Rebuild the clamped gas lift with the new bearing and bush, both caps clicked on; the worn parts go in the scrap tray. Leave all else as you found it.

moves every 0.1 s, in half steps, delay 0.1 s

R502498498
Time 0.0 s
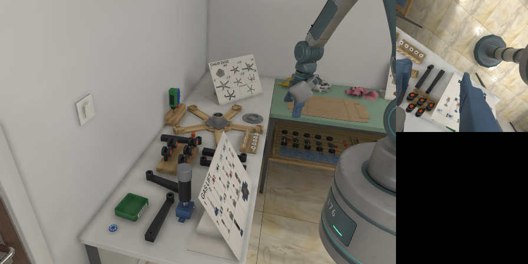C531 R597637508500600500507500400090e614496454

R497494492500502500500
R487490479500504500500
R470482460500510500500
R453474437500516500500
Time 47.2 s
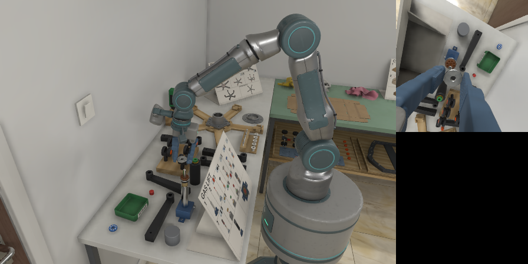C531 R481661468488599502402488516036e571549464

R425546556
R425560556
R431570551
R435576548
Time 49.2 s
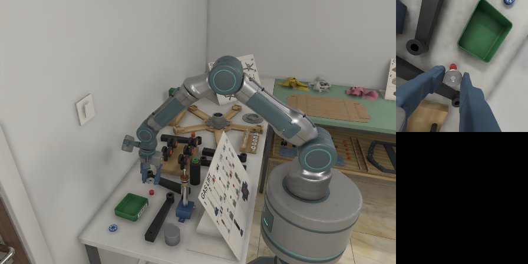C531 R446710493488599502402488516036e525584479

R504520499
R504538499
R501546498
R501546498
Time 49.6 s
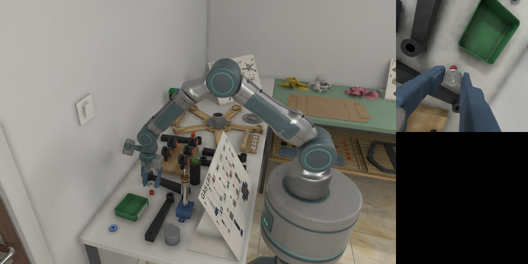C531 R446716493488599502402488516036e523586479

R502536499
R504524499
R504514499
hold
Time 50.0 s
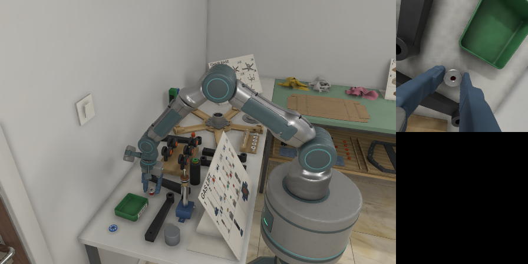C531 R446723493488599502402488516036e520591479

R502500499500500500510
hold
R502496499500500500509
hold
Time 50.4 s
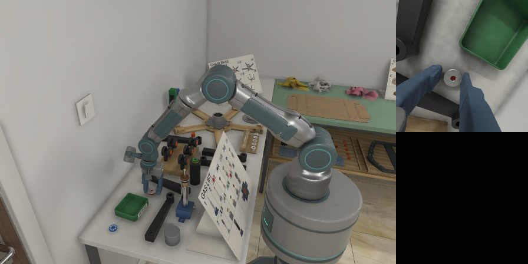C531 R446724493488599502402488516046e519592480

hold
hold
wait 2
R499484498
R498466499
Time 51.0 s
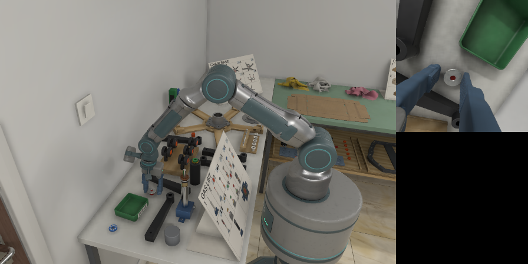C531 R446723493488599502402488516045e519591480

R499438498
R505414496501500502500
R512396492
R519390486501500502500
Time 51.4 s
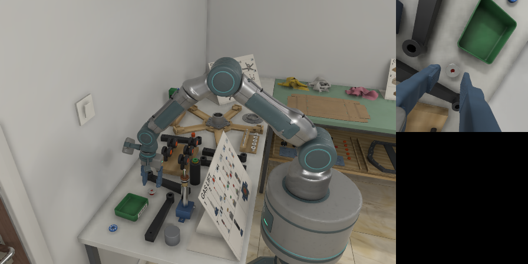C531 R446710493487599502402487516045e524585479

R527390481501500502500
R532392477501500504495
R541396472
R546402467499500503500
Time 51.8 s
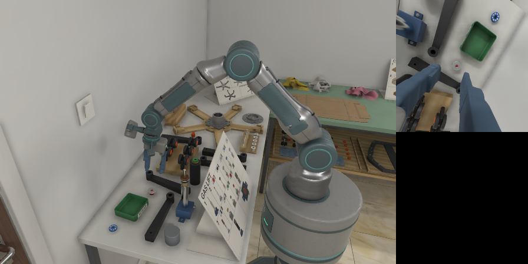C531 R452688489484599503403484516041e536570475

R552408462499500503500
R559412458501500502500
R568420454501500502500
R573430449501500502500
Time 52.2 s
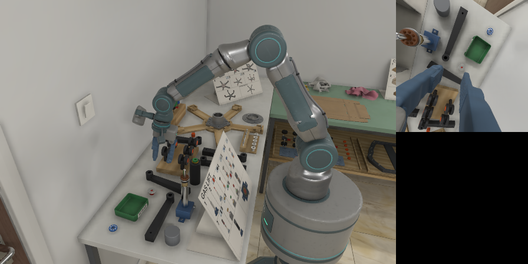C531 R463670481482598503403482516040e552558470

R578446446501500502500
R581466444501500502500
R572504449
R557538459498500501500
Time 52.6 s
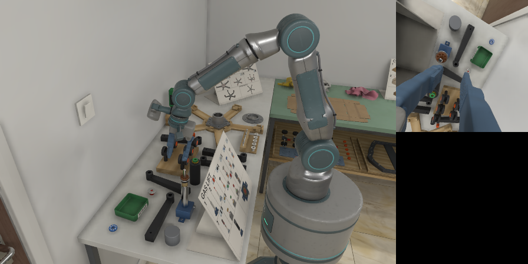C531 R478660470479598504404479516040e571549465

R532566478
R514574492
R506568498
R504552498
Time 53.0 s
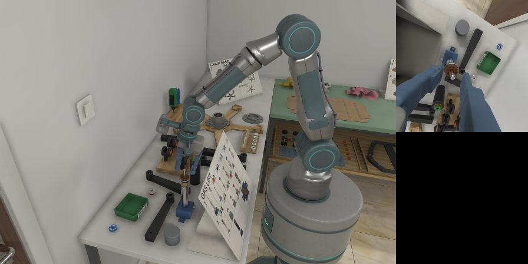C531 R484674466480598503404479516040e571549463

R506532500
R508518499
R506508500
hold
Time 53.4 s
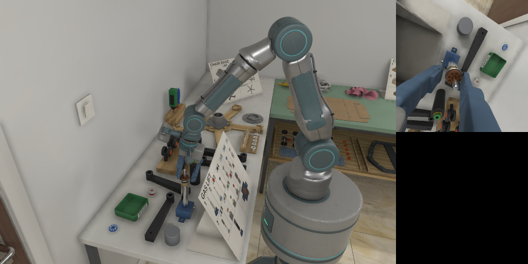C531 R485681466480598503404479516040e566551463

hold
R503498501500500500491
hold
hold
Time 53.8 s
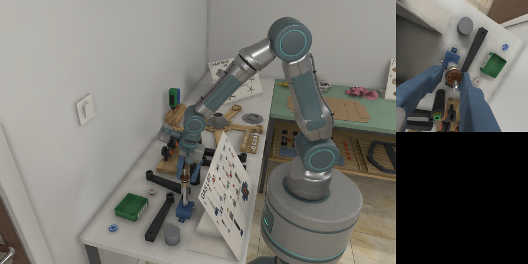C531 R485681466480598503403479516033e565551463

R502498499
R502498499500500500490
R502498499500500500490
R502498499501500502490
